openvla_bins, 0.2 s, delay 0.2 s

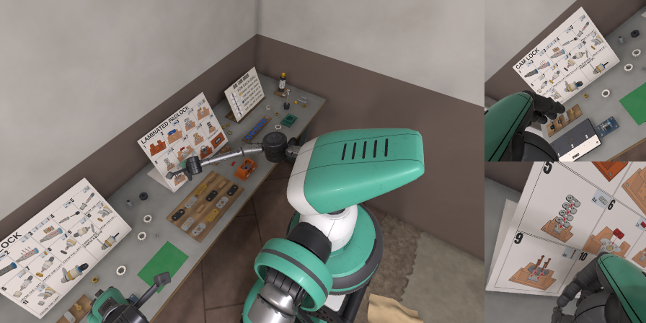R -250 72 1320, 1 63 78, -46 -69 56, 0, tips 15 35 124, 16 56 125, 6 44 72, -10 40 64, -21 39 58. L -277 358 673, 0 64 77, 82 44 -37, 96, tips 15 12 123, 21 -106 124, 4 -106 125, -13 -107 122, -28 -104 102. Base. Camera 1127, 0 -64 -77

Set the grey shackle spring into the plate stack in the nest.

158 114 126 118 133 129 0 128 128 128 128 128 128 128 128 128 128 128 128 128 128 128 128 128 128 128 128 128 255 128 128 128 128 128 128 128 128 128 128 128 128 128 128 128 128 128 128
